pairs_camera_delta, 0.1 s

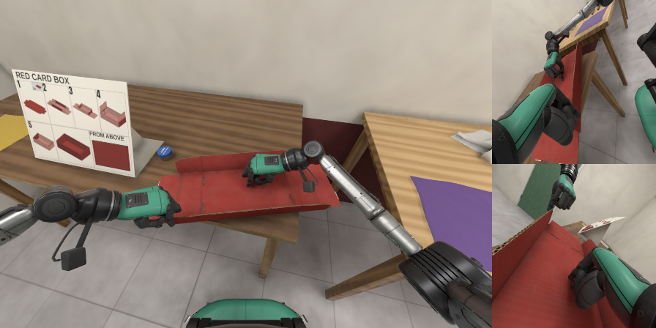R 14 66 602, -39 59 71, -92 -30 -26, 0, tips 21 44 80, 17 51 125, 6 43 75, -10 40 66, -23 39 60. L -190 148 469, 14 61 78, -89 42 -17, 0, tips 21 -44 80, 18 -46 124, 6 -43 74, -10 -40 66, -22 -39 60. Base. Head 0 42. Camera 1306, 0 -66 -75

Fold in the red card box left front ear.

R: position x=+0 y=+9 z=+7 rotation rx=-0.5 ry=+0.5 rz=-0.7 thumb thumb_x=+0 thumb_y=+0 thumb_z=+0 index index_x=+0 index_y=+1 index_z=+0 middle middle_x=+0 middle_y=+0 middle_z=+0 ring ring_x=+0 ring_y=+0 ring_z=+0 little little_x=+0 little_y=+0 little_z=+1 | L: position x=-4 y=-18 z=+13 rotation rx=+0.0 ry=-0.6 rz=-0.3 thumb thumb_x=+1 thumb_y=-1 thumb_z=+0 index index_x=+0 index_y=-1 index_z=+1 middle middle_x=+0 middle_y=+0 middle_z=+0 ring ring_x=+0 ring_y=+0 ring_z=+0 little little_x=+0 little_y=+0 little_z=+0 | head pan=-0.1 tilt=+0.0
